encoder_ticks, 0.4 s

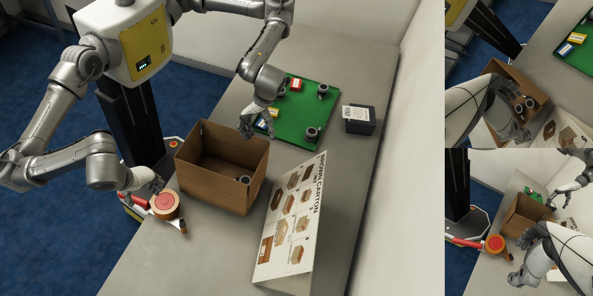R joints 16 72 7 121 106 -98 -41, 461 -422 1081, -2 -17 -98, 11 98 -17, 60, tips 12 13 134, 25 89 135, 6 89 136, -11 89 131. L joints 88 35 -72 97 104 -83 -103, 626 -10 1071, 47 -15 -87, 88 5 47, 75, tips 11 -5 134, 25 -96 135, 7 -96 135, -11 -96 132. Torso joints 782. Base. Camera 964 -682 1992, -36 48 -80, 81 59 -1
2228,2865,2124,3427,3252,933,1580,60,12,13,134,25,89,135,6,89,136,-11,89,131,3049,2445,1224,3151,3226,1101,876,75,11,-5,134,25,-96,135,7,-96,135,-11,-96,132,782,0,0,2048

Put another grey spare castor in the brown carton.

2230,2867,2125,3426,3254,931,1580,60,13,13,134,25,89,135,6,90,136,-11,89,132,3012,2576,1221,3185,3238,1043,716,75,11,-6,134,25,-96,135,7,-95,135,-11,-96,132,782,0,0,2048
